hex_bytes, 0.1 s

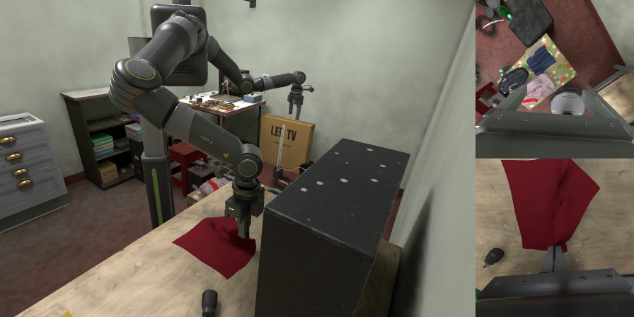R 28 460 505, -1 100 -1, 58 1 81, 3. L 337 389 1404, 0 100 0, 13 0 -99, 110. Camera 534, 1 44 90, 100 -3 0

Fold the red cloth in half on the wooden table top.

80777C8797E980981BF4A800800800800800800000
